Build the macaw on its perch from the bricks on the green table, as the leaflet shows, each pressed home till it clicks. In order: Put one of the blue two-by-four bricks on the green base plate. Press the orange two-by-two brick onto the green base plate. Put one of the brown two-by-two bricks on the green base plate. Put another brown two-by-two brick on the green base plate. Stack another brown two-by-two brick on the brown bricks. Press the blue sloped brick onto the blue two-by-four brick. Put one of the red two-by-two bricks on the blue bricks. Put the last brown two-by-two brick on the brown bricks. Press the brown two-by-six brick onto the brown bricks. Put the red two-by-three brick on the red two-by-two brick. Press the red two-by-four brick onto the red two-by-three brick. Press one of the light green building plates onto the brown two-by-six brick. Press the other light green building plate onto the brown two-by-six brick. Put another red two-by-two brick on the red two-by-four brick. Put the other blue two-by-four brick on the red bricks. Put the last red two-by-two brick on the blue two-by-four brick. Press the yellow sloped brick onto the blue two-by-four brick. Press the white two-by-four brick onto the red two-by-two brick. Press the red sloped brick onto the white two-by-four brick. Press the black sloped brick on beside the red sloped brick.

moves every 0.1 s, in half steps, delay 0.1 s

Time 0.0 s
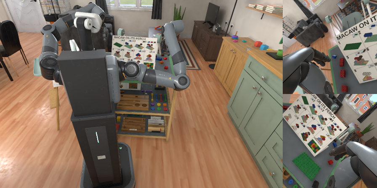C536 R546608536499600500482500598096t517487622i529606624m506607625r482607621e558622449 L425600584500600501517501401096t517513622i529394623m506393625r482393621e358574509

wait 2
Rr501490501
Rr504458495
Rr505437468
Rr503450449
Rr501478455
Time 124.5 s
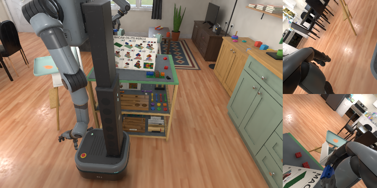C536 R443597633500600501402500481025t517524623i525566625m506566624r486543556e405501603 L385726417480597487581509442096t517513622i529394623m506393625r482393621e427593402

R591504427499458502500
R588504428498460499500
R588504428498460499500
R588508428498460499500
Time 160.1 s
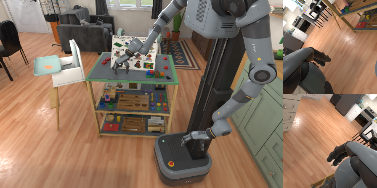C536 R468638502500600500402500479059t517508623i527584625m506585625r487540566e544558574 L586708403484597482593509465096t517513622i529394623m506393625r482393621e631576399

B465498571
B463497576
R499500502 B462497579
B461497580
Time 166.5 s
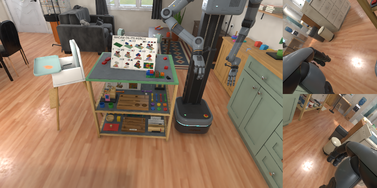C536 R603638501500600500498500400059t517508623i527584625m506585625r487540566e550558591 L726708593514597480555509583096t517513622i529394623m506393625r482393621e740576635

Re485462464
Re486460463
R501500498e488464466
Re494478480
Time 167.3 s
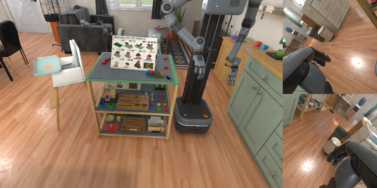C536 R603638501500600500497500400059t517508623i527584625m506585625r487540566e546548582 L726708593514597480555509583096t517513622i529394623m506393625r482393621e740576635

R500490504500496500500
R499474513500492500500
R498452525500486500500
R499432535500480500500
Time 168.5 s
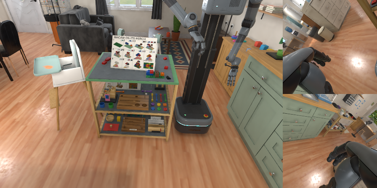C536 R597602525500600499548499412059t517509623i527584625m506585625r487540566e534504599 L726708593514597480555509583096t517513622i529394623m506393625r482393621e740576635

R446482586502450501500
R441490586503450499500
R439494587503450499500
R440502585503450499500
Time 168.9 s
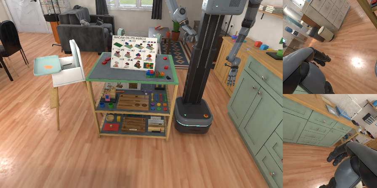C536 R586597543500600499576499435059t517509623i527584625m506585625r487540566e539485610 L726708593514597480555509583096t517513622i529394623m506393625r482393621e740576635

R437506586503448499500e516474520
R439506582503448499500e512482515
R439504582503446502500e509486508
R441504583503446502500
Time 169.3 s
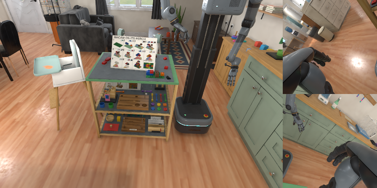C536 R574597561501600499594499467059t517509623i527584625m506585625r487540566e543478615 L726708593514597480555509583096t517513622i529394623m506393625r482393621e740576635

R442504584503446499500
R443504583503446499500
R443504583502448501500
R445502584502448501500
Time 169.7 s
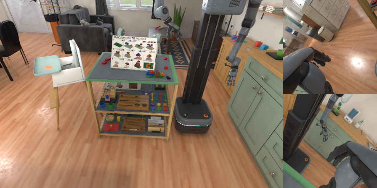C536 R562597578501600499600499506059t517509623i527584625m506585625r487540566e545475616 L726708593514597480555509583096t517513622i529394623m506393625r482393621e740576635

R446502586503448502500
R449500586503448502500
R450500587502448501500
R447500587502448501500
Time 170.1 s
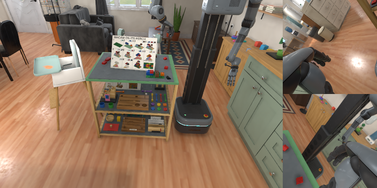C536 R552597596500600500591500542059t517509623i527584625m506585625r487540566e547472617 L726708593514597480555509583096t517513622i529394623m506393625r482393621e740576635

R450500591503448499500
R451498590502450501500e510490506
R452500592502452501500e511490509
R452504592502452501500
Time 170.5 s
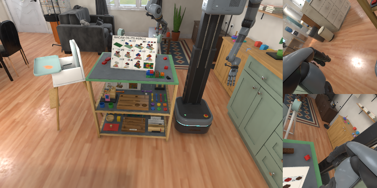C536 R541597616500600500568500573059t517509623i527584625m506585625r487540566e549469617 L726708593514597480555509583096t517513622i529394623m506393625r482393621e740576635

R452510595502452501500
R453518593502454501500
R456532593502458501500
R457544591500458500500
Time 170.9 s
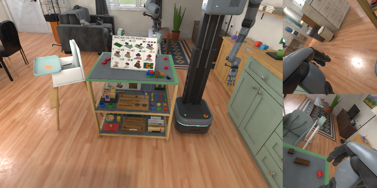C536 R532599635501600500540500592059t517509623i527584625m506585625r487540566e549469617 L726708593514597480555509583096t517513622i529394623m506393625r482393621e740576635

R462556587500460500500
R465568582501464503500
R470582574501468503500
R475592567500472500500
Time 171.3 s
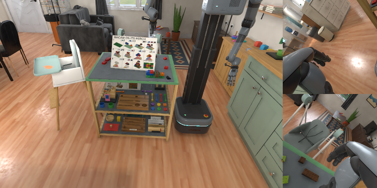C536 R524610654500600500512500599059t517509623i527584625m506585625r487540566e542479615 L726708593514597480555509583096t517513622i529394623m506393625r482393621e740576635

R478598562502482501500
R481600557501492503500
R485606554
R487610555
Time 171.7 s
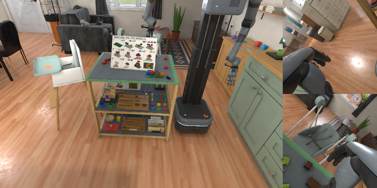C536 R519630667500600500498500600059t517509623i527584625m506585625r487540566e534502611 L726708593514597480555509583096t517513622i529394623m506393625r482393621e740576635

R486608553
R486602548
R491586541
R494566532
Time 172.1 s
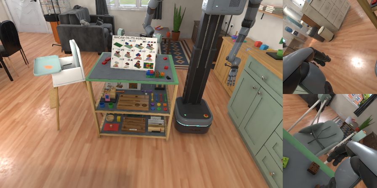C536 R516653677501600500498500600059t517509623i527584625m506585625r487540566e535526619 L726708593514597480555509583096t517513622i529394623m506393625r482393621e740576635

R494546520
R498528511502502501500
R500514504
hold
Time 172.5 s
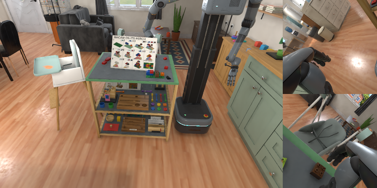C536 R514663682500600500498500600059t517509623i527584625m506585625r487540566e539537625 L726708593514597480555509583096t517513622i529394623m506393625r482393621e740576635

hold
R500500500
R496500502t500504500i500497500m500497500
R482502510499500502500t500506500i500495500m500495500
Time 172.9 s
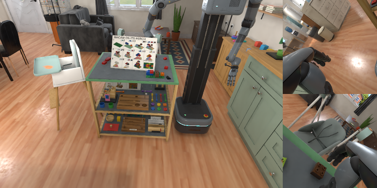C536 R514664682500600501498499600059t517509623i527584625m506585625r487540566e539538625 L726708593514597480555509583096t517513622i529394623m506393625r482393621e740576635

R472506518t500506500m500495500
R478508517t500501500i500499500m500499500
R490510508t500507500i500497500m500497500r500500499
R496518502t500501500i500498500m500498500r500500501
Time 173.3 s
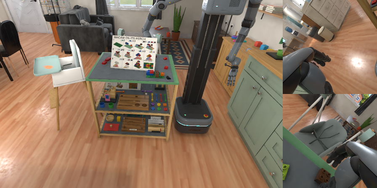C536 R510666685500600500498500600050t517514623i527580625m506580625r487540566e541541629 L726708593514597480555509583096t517513622i529394623m506393625r482393621e740576635

R500526500t500504500i500497500m500497500r500500501
R502526501t500498500i500500499m500499500
R500522500t500499500i500501500
Ri500501500
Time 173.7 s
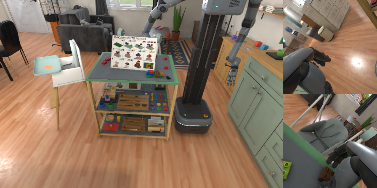C536 R510671685500600500498500600044t517516623i526577624m506578625r487540567e544546631 L726708593514597480555509583096t517513622i529394623m506393625r482393621e740576635

R500504500
hold
hold
Rt500503500i500497500m500497500
Rt500505500i500495500m500495500
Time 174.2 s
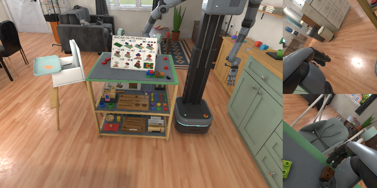C536 R510672685500600500498500600046t517516623i526578625m506578625r487540567e546548632 L726708593514597480555509583096t517513622i529394623m506393625r482393621e740576635

Rm500495500
Rt500504500i500495500m500495500
Rt500503500i500495500m500495500
Rt500503500i500495500m500495500
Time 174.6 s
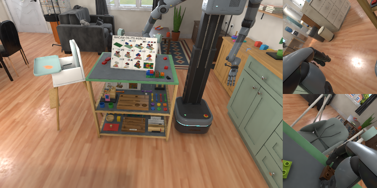C536 R510672685500600500498500600035t517521623i526573625m506572625r487540567e546548632 L726708593514597480555509583096t517513622i529394623m506393625r482393621e740576635

Rt500504500i500495500m500495500
Rt500501500i500495500m500495500
Rt500504499i500498499m500498499
Rt501516496i499493498m500493497r500500497
